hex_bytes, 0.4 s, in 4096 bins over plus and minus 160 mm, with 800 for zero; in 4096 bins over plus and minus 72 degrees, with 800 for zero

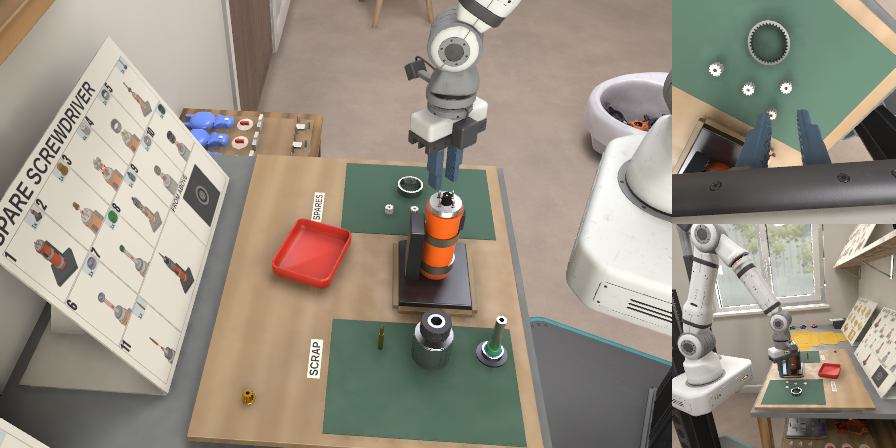R 171 650 778, 4 100 -7, 82 0 57, 24. Camera 734, 1 70 72, 100 -1 0

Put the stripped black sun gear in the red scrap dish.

57D61C43988364DA26C88
